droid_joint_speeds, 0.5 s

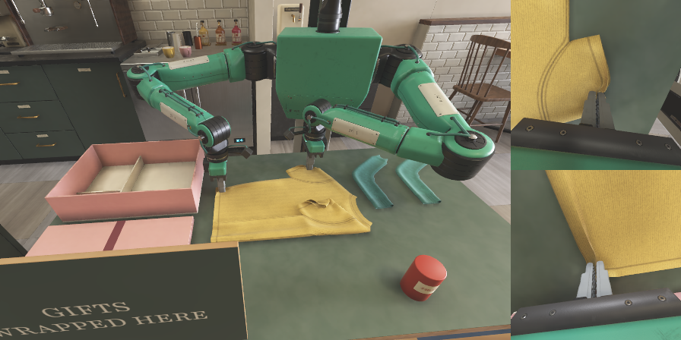R joints 82 62 -95 123 80 -82 -45, 465 -282 14, -1 0 -100, 96 28 -1, 4. L joints 76 14 -96 133 74 -92 44, 289 -7 14, -1 0 -100, -96 -27 1, 2. Torso joints 492. Base. Camera 1023 -37 541, -77 -18 -61, -22 98 -2

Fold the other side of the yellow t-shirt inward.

[0.04, -0.06, 0.02, -0.07, 0.14, -0.12, -0.05, 0.99, 0.06, 0.09, 0.19, -0.03, 0.29, 0.01, -0.12, 1.00, 0.001, 0.000, 0.000, 0.000]
